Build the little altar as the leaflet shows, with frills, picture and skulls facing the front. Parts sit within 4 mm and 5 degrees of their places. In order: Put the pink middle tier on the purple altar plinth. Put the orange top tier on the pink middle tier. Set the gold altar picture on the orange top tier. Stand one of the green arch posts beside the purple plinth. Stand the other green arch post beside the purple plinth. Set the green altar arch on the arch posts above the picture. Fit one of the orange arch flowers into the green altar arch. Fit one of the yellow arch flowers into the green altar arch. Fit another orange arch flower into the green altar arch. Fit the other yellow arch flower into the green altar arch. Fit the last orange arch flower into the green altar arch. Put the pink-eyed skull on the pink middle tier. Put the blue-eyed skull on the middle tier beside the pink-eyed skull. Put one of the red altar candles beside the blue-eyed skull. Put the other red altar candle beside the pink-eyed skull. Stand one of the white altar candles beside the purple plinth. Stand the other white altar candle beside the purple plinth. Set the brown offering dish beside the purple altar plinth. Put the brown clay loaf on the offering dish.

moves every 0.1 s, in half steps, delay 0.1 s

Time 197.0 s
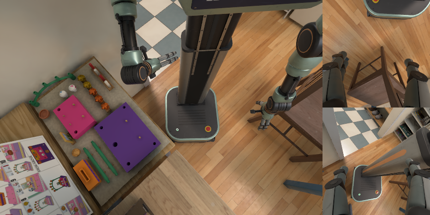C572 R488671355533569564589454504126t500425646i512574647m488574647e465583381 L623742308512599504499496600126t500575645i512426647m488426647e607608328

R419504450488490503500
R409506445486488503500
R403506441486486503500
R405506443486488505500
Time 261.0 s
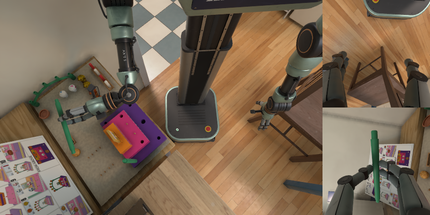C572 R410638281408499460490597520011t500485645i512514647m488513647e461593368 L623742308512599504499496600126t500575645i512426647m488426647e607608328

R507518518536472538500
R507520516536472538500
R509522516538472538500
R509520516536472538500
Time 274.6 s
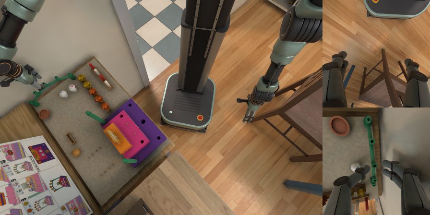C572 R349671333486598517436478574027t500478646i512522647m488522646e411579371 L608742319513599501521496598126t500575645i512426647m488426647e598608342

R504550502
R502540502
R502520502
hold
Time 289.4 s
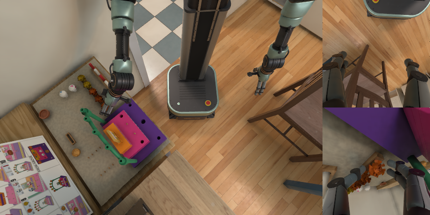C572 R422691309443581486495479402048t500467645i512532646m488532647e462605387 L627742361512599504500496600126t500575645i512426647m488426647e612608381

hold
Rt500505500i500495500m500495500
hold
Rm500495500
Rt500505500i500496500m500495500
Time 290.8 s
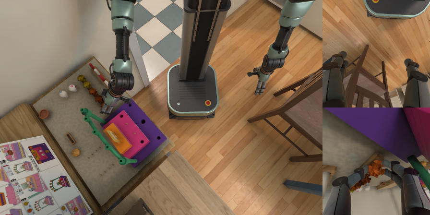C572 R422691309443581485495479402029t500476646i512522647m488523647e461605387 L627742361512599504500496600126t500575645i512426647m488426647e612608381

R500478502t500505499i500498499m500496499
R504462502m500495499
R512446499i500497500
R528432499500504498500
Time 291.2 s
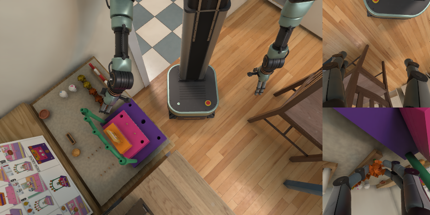C572 R422687309443581485495479402028t500477645i512522646m488523647e460604389 L627742361512599504500496600126t500575645i512426647m488426647e612608381

R552424495498510498500i500497499
R570420492498514498500t500506498m500494498
R576418490500516498500i500496499
R573416484500516498500t500507498
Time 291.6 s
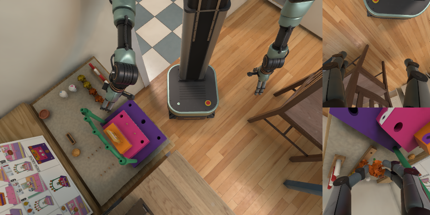C572 R431673308444582488490478403027t500477646i512522646m488522647e464604392 L627742361512599504500496600126t500575645i512426647m488426647e612608381

R571418474500518498500
R566424460500518498500
R561428447500518500500
R555434433500518500500
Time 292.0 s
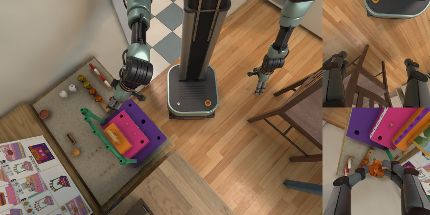C572 R446656303444583494478478405027t500478645i512521646m488522647e477608386 L627742361512599504500496600126t500575645i512426647m488426647e612608381

R548438421502520502500
R542444414502520502500
R539448408502520502500
R535450410500518502500
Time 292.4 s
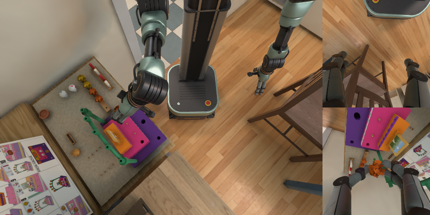C572 R456644287443582502466479409027t500478645i512521646m488522647e489607364 L627742361512599504500496600126t500575645i512426647m488426647e612608381

R535448408500518502500
R535450410500518500500
R535450408500518500500
R521452411500516500500
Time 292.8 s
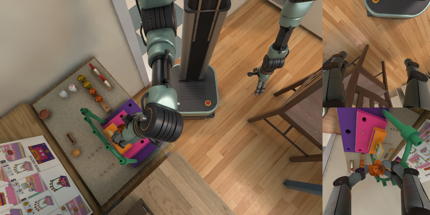C572 R463634268443581511454479414027t500478645i512521646m488522647e494598340 L627742361512599504500496600126t500575645i512426647m488426647e612608381

R497452408500512500500
R480472425
R479502451
R487518477
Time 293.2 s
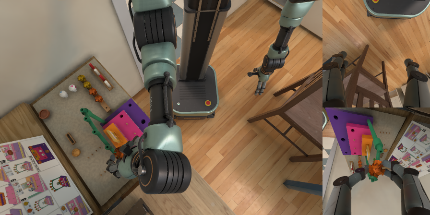C572 R464625250444581516447479418027t500478645i512521646m488522647e492583320 L627742360512599504500496600126t500575645i512426647m488426647e612608381

R494510494498500500500
R498500502
hold
hold
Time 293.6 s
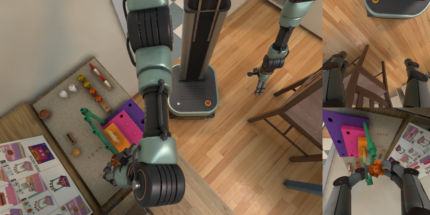C572 R462628246444581516447479418027t500478645i512521646m488522647e490580317 L627742361512599504500496600126t500575645i512426647m488426647e612608381

R498504502
R498508500
R498508500
R500506502
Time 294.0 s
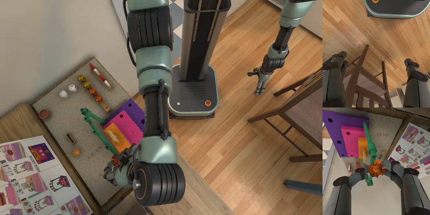C572 R462629246444581516447479418027t500478645i512521646m488522647e490580317 L627742361512599504500496600126t500575645i512426647m488426647e612608381

R500506504
R500506504
R500504502
hold
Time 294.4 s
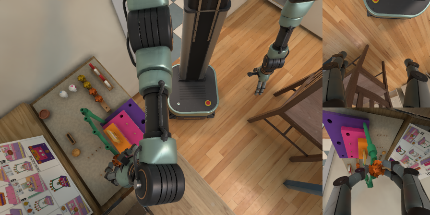C572 R462630246444581516447479418027t500478645i512521646m488522647e490580317 L627742361512599504500496600126t500575645i512426647m488426647e612608381

hold
hold
R498508504
R498516504
R498514504
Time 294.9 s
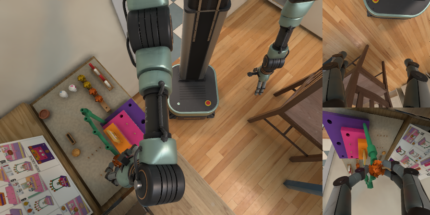C572 R462631246444581516447479418027t500478645i512521646m488522647e490579317 L627742361512599504500496600126t500575645i512426647m488426647e612608381

R500502502
R500498502
hold
hold
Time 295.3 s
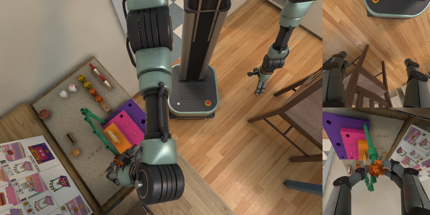C572 R462633246444581516447479418027t500478645i512521646m488522647e490579317 L627742361512599504500496600126t500575645i512426647m488426647e612608381

Rt500505498i500497499m500496499
Rt500501500i500499500m500499500
Rt500499500i500501500m500501500
Rt500498500i500503500m500502500
Rt500497500i500504500m500504500
Rt500495500i500505500m500505500
Rt500492500i500508500m500508500
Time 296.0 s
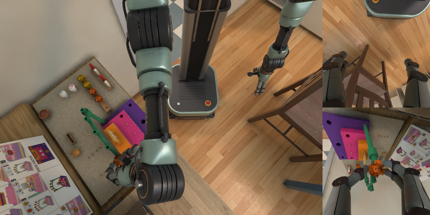C572 R462633246444581516447479418032t500475646i512524646m488524647e490579316 L627742361512599504500496600126t500575645i512426647m488426647e612608381

hold
hold
hold
R500494502
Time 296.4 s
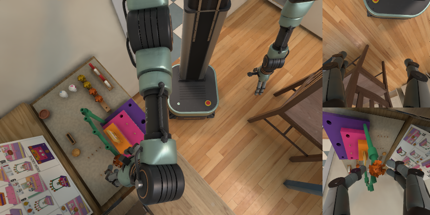C572 R462633246444581516447479418047t500467646i512531647m488532647e490579317 L627742361512599504500496600126t500575645i512426647m488426647e612608381

R504482502
R506468502
R503458510500498502500
R489454525498496506500
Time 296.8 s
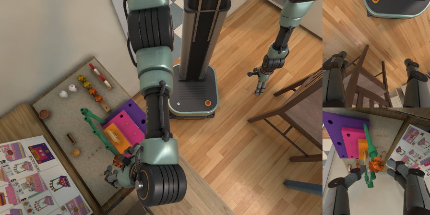C572 R463629246444581516447479418048t500467646i512532647m488532647e491579317 L627742361512599504500496600126t500575645i512426647m488426647e612608381

R465464552497494512500
R442476573495492518500
R428484586495490522500
R423484590495488522500
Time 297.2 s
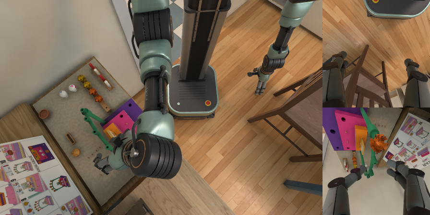C572 R455623257436576510453472416048t500467646i512532647m488532647e490590327 L627742361512599504500496600126t500575645i512426647m488426647e612608381

R425486590495490522500
R425488588497490520500
R427496588499492518500
R425506590499496514500
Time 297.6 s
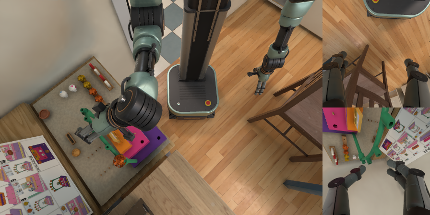C572 R440620275425566503465464414048t500467646i512532647m488532647e484602347 L627742361512599504500496600126t500575645i512426647m488426647e612608381

R429522588500502508500
R432536584502504502500
R438550579506508494500
R444560575507514490500
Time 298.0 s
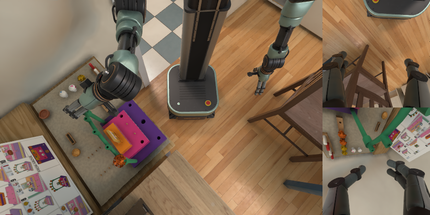C572 R426626292423563503466463414048t500467646i512532647m488532647e470606366 L627742361512599504500496600126t500575645i512426647m488426647e612608381

R450568569507518486500
R453574567507518482500
R453576567509518480500
R452580569509518480500
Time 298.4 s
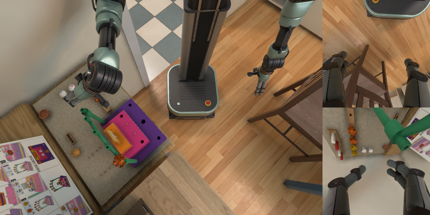C572 R416641307431571515452472417048t500467646i512532647m488532647e453602376 L627742361512599504500496600126t500575645i512426647m488426647e612608381

R453576567509518480500
R453576567509518481500
R451578567509520481500
R453576567507518480500
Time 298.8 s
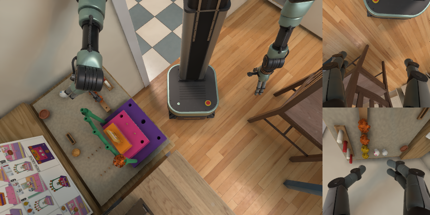C572 R406657321444578529439484423048t500467646i512532647m488532647e441596382 L627742361512599504500496600126t500575645i512426647m488426647e612608381

R453576567507518480500
R455576564507518482500
R468568546505514486500
R480560531504508492500
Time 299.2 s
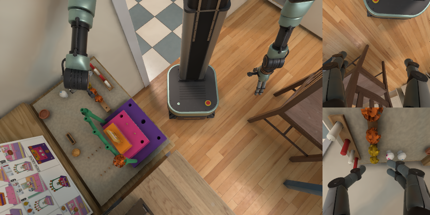C572 R397674334459582540428497431048t500467646i512532647m488532647e436592382 L627742361512599504500496600126t500575645i512426647m488426647e612608381

R493534514502502496500
hold
R502498500
hold
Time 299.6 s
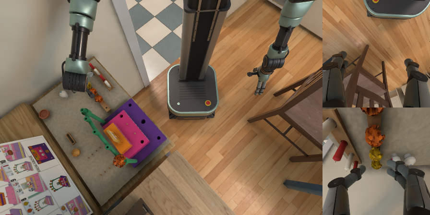C572 R395680337462583542426500433048t500467646i512532647m488532647e437593380 L627742361512599504500496600126t500575645i512426647m488426647e612608381

R502502502
R502516502
R502532502498500500500
R502540500
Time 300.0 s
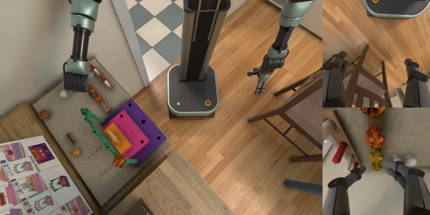C572 R396682337462583541426500432048t500467646i512532647m488532647e438594379 L627742361512599504500496600126t500575645i512426647m488426647e612608381

R502538500
R502530500
R502524502
hold
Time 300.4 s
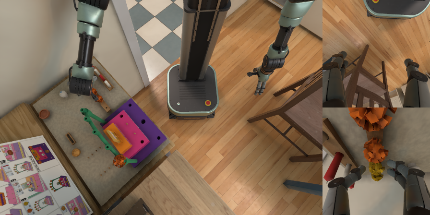C572 R396690337463583541426500433048t500467646i512532647m488532647e442596374 L627742361512599504500496600126t500575645i512426647m488426647e612608381

hold
R500498502
hold
Rt500505500i500496500m500495500
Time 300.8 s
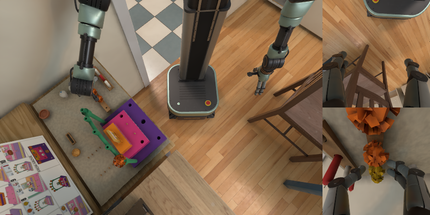C572 R396691337462583541426500432048t500467646i512532647m488532647e443597373 L627742361512599504500496600126t500575645i512426647m488426647e612608381

Ri500495500
Rt500505500i500495500m500495500
Rt500506500i500495500m500494500
Rt500506500i500495500m500494500
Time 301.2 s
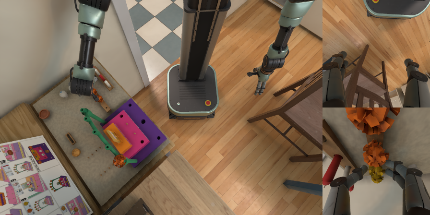C572 R396691337462583541426500432038t500472646i512527647m488528647e443597373 L627742361512599504500496600126t500575645i512426647m488426647e612608381

Rt500506500i500495500m500495500
Rt500506500i500495500m500494500
Rt500501500i500495500m500499500
Rt500503499i500499500m500498499
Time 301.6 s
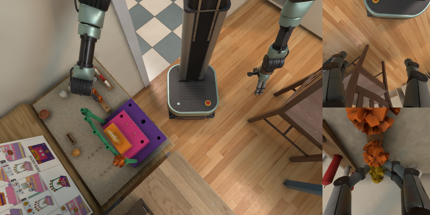C572 R396691337462583541426500432028t500477646i512523647m488523647e443597373 L627742361512599504500496600126t500575645i512426647m488426647e612608381

Rt500506498i500497499m500496498
R502496502t500509497i500496498m500494498
R502484502
R502470500
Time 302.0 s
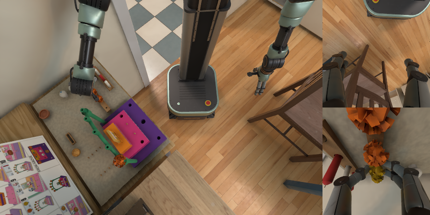C572 R396691337462583541426500432027t500478646i512522646m488523647e443597374 L627742361512599504500496600126t500575645i512426647m488426647e612608381

R506452496500496500500m500494499
R515436489500488500500
R535424478498474500500
R552418467498462502500
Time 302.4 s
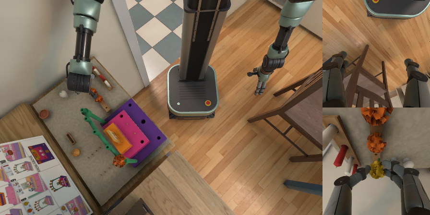C572 R398680335460583538430500428024t500480645i512521646m488522647e439595380 L627742361512599504500496600126t500575645i512426647m488426647e612608381

R560414461498454502500
R562414457498452500500
R560414457498452500500
R558414457498452502500
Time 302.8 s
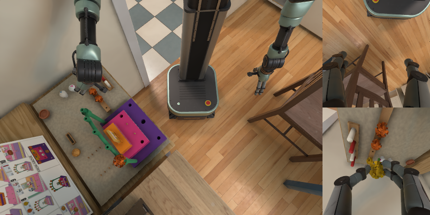C572 R409663326450584522457497410024t500480645i512521646m488522647e437592389 L627742361512599504500496600126t500575645i512426647m488426647e612608381

R560414457498452502500
R562414459498452500500
R564420461498458500500
R570422458500462502500
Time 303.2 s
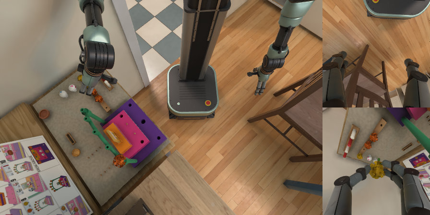C572 R421646316445584502489495401024t500480645i512521646m488522647e438592393 L627742361512599504500496600126t500575645i512426647m488426647e612608381

R580432460500470502500
R590440461500478502500
R592452461502486502500
R592456455502490502500
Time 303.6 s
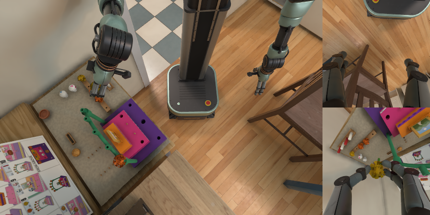C572 R438633308445583491509495401024t500480645i512521646m488522647e452601390 L627742361512599504500496600126t500575645i512426647m488426647e612608381

R577458438504492502500
R558462419504492502500
R533466404502494500500
R512470395500494500500
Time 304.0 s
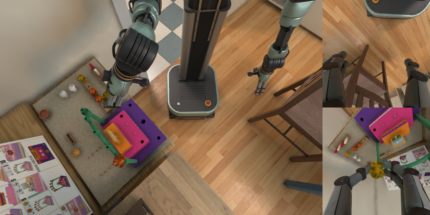C572 R452624293445583490515498401024t500480645i512521646m488522647e481608374 L627742361512599504500496600126t500575645i512426647m488426647e612608381

R500470394500496500500
R501472396500496500500
R502470394500494500500t500505499m500494498
R503474400500494500500
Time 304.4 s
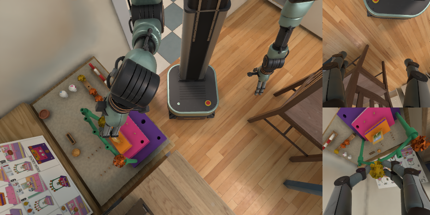C572 R453619271445583489518499402024t500480645i512521646m488522647e484604352 L627742360512599504500496600126t500575645i512426647m488426647e612608381

R502496428500496500500
R502516458
R499518486
R498506498
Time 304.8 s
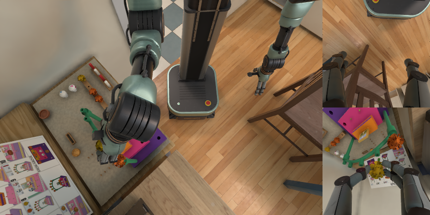C572 R453619257445583489520500402024t500480645i512521646m488521646e484598339 L627742360512599504500496600126t500575645i512426647m488426647e612608381

hold
hold
hold
hold
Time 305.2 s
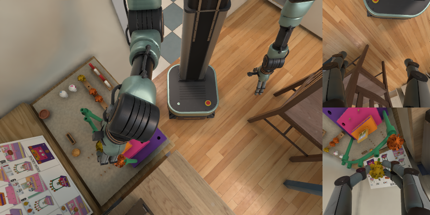C572 R453619257445583488520499402024t500480645i512521646m488521646e484598339 L627742361512599504500496600126t500575645i512426647m488426647e612608381

hold
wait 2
R500502502508500502500
R500504502516500503500
R500504502518500505500
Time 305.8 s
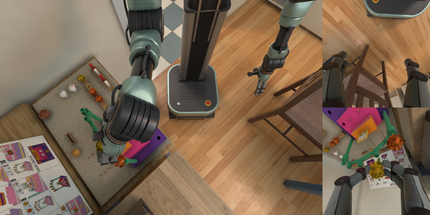C572 R453620257445583490520501402024t500480645i512521646m488521646e484598338 L627742361512599504500496600126t500575645i512426647m488426647e612608381

R500504504516500503500
R498502504510500501500
R498498504
hold
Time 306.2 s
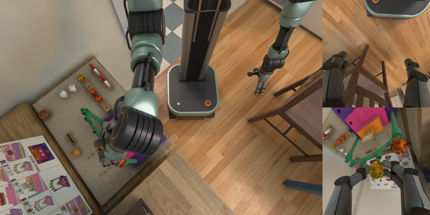C572 R453621257443582499520513403024t500480645i512521646m488521646e485595334 L627742360512599504500496600126t500575645i512426647m488426647e612608381

hold
R500500502
R500502500
R500506502
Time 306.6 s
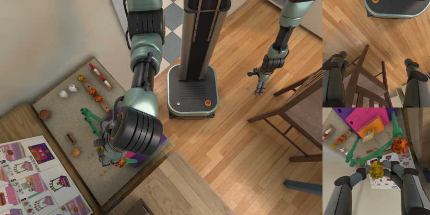C572 R453621257443582499520513403024t500480645i512521646m488521646e485595334 L627742361512599504500496600126t500575645i512426647m488426647e612608381

R500506502
R500508504
R500506502
R500504502
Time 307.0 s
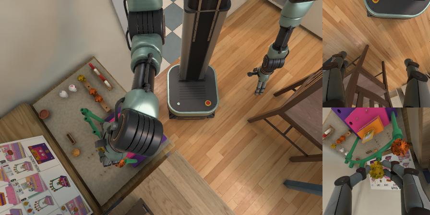C572 R453622257443582499520513403024t500480645i512521646m488521646e485595334 L627742361512599504500496600126t500575645i512426647m488426647e612608381

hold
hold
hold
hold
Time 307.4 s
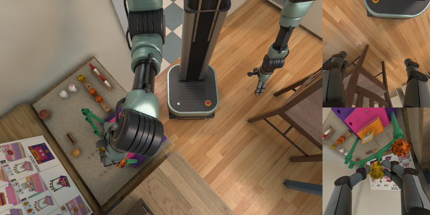C572 R453623257443582499520513403023t500480645i512520645m488521646e485595335 L627742361512599504500496600126t500575645i512426647m488426647e612608381

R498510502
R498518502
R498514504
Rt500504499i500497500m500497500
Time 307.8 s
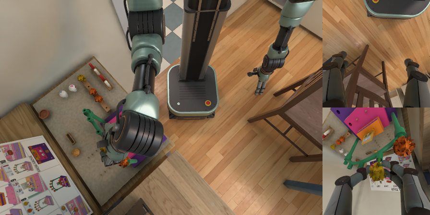C572 R453625257443582499520513403018t500483645i512519645m488518645e485596335 L627742361512599504500496600126t500575645i512426647m488426647e612608381

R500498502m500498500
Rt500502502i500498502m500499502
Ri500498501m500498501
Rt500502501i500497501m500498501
